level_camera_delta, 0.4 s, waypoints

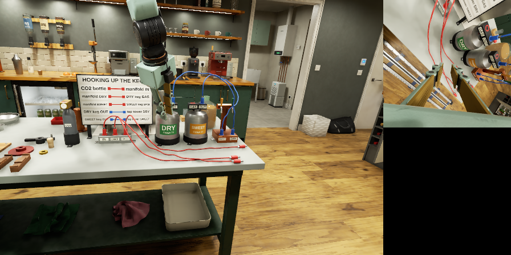R -97 251 910, 12 89 43, 55 -42 72, 28. Camera 497, 2 33 94, 100 -5 0

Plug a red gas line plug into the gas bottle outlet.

R638544499468469464500
